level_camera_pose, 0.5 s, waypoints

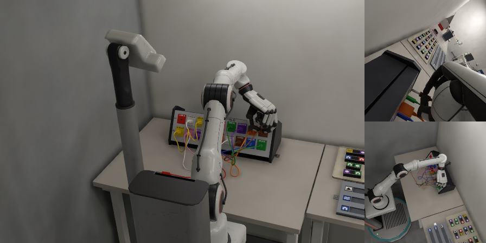R 273 1037 1671, -12 96 -27, 92 1 -38, 0, tips 25 51 155, 26 78 157, 10 64 88, -14 62 79, -31 60 72. Base. Camera 1178, -3 50 87, 100 7 0
R568759668488596473592501462000t500500500i500500500m500500500r500500500l500500500 B500500500

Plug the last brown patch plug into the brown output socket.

R569760669488596473592501462000t502513493i502488493r500500499l501499500
